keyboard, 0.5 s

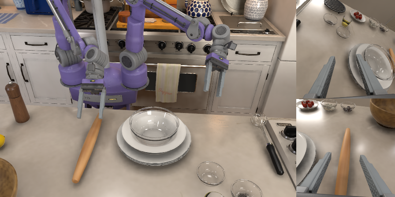R -204 557 715, -2 55 -83, -100 1 3, 66. L 237 484 770, -22 58 -79, -87 -48 -11, 48. Camera 661, 0 56 83, 100 -1 0

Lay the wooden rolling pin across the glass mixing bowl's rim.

R> d2 f28 s17 i2 e2 j1 x3
